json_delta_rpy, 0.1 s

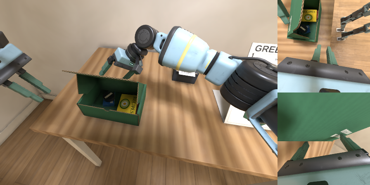R 588 110 973, -5 66 -75, -42 67 61, 105. L 415 275 1052, 0 -45 -89, -95 27 -13, 20. Base. Head 1 47. Camera 198 1 1299, 68 1 -74, 1 -100 0

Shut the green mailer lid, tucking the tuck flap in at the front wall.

{"left": {"position": {"x": -3.8, "y": -1.9, "z": 4.7}, "rotation": {"roll": -0.1, "pitch": -2.6, "yaw": -8.7}}}
